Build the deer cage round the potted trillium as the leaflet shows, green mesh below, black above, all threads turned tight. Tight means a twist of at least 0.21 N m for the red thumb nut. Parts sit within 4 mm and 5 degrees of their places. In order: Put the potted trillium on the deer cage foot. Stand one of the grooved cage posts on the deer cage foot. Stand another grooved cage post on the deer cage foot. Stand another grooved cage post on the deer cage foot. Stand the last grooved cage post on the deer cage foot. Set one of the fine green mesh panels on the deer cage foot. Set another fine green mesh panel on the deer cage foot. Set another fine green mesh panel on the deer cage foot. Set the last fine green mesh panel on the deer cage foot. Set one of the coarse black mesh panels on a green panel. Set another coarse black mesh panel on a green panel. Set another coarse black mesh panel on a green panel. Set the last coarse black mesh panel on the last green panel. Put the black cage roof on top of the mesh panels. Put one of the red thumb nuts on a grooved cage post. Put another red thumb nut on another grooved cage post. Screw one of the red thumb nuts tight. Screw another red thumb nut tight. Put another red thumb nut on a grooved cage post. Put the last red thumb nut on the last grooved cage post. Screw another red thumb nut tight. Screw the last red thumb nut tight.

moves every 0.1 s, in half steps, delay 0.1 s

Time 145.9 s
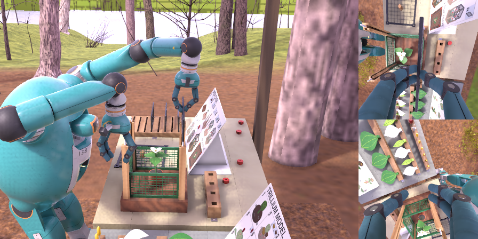C524 R455657533500600500406500533040t500471645i512528646m488528647e393613493 L507647611490599506600510502000t500509645i512493646m488493646e463608660

L500510508490500500500
L498506510490500500500
L500504510494500500500
hold
L500500500498500500500
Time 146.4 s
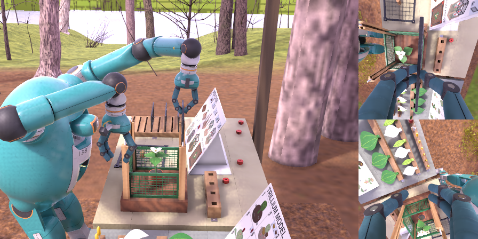C524 R455657534500600500406500533040t500471645i512528646m488528647e393613493 L507649613490600500600510500000t500509645i512493646m488493646e465608668

hold
hold
L500526500e502502506
L500554500
L500578502
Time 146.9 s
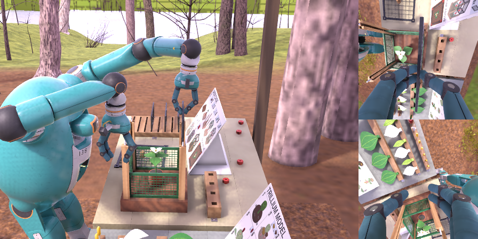C524 R455657533500600500406500533040t500471645i512528646m488528647e393613493 L507651613491600499600509500000t500509645i512493646m488493646e465608669

L500592502
L500584500
L498566500
L498544500
L500526500
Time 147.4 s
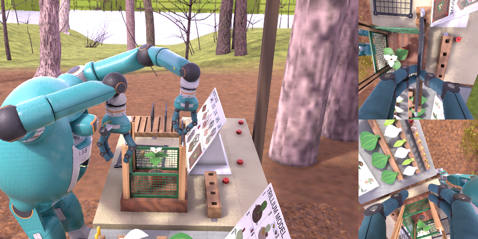C524 R455657533500600500406500533040t500471645i512528646m488528647e393613493 L507673613491600499600509500000t500509645i512493646m488493646e470616674

L500510500
L500504500
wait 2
L500502500t500487494i500511495m500511495
L500500500t500501500i500501500m500501500
Lt500502500i500499500m500499500
